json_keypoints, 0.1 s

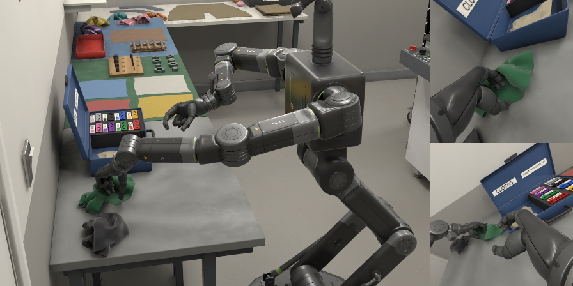R 465 -121 1020, 52 74 -42, 82 -58 0, 46, tips 15 16 125, 24 77 125, 6 77 125, -10 40 66, -22 39 60. L 684 35 875, 1 -1 -100, -61 79 -1, 34, tips 15 -22 124, 24 -71 125, 6 -71 125, -10 -40 66, -22 -39 60. Base. Camera 679 1623 1808, -18 -88 -44, -98 20 -1
{"right": {"points": [402.0, -209.5, 1070.6, 437.6, -101.5, 1019.9, 491.7, -139.7, 1019.8], "thumb": [15.0, 16.2, 124.7], "index": [23.6, 77.5, 125.4], "middle": [6.3, 77.3, 125.2], "ring": [-9.9, 40.1, 66.3], "little": [-21.6, 39.4, 59.5]}, "left": {"points": [682.7, 35.9, 995.3, 667.2, 56.0, 874.9, 700.3, 13.5, 875.6], "thumb": [15.3, -22.4, 124.1], "index": [24.0, -71.2, 125.2], "middle": [6.0, -71.2, 124.9], "ring": [-9.8, -40.5, 65.7], "little": [-21.6, -39.4, 59.7]}, "base": [0.0, 0.0, 0.000]}

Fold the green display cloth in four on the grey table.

{"right": {"points": [401.9, -209.7, 1070.5, 437.7, -101.7, 1019.9, 491.7, -139.9, 1019.8], "thumb": [14.9, 16.1, 124.7], "index": [23.6, 77.7, 125.4], "middle": [6.2, 77.5, 125.3], "ring": [-10.2, 40.0, 66.8], "little": [-21.1, 39.7, 59.3]}, "left": {"points": [682.7, 35.5, 988.8, 667.3, 55.5, 868.4, 700.2, 13.1, 869.2], "thumb": [15.3, -22.5, 124.1], "index": [23.9, -71.3, 125.2], "middle": [6.3, -71.3, 124.7], "ring": [-9.8, -40.4, 65.8], "little": [-21.3, -39.5, 59.1]}}
